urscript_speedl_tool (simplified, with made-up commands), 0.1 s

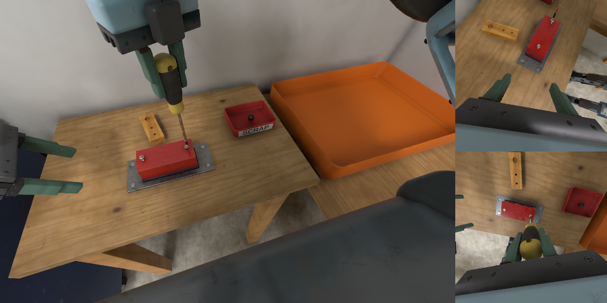R -93 174 262, -2 100 2, 73 0 69, 31. L -291 292 174, 48 82 31, 54 0 -84, 80. Base. Camera 400, 0 81 59, 100 0 0

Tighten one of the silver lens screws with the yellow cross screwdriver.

right: speedl(in_tool([0.003, 0.004, 0.000, 0.05, -0.01, -2.04]), a=5)
right: rq_move(255)
left: speedl(in_tool([0.000, 0.000, 0.000, 0.00, 0.00, 0.00]), a=5)
left: rq_move(70)
set_base([0.000, 0.000, 0.00])
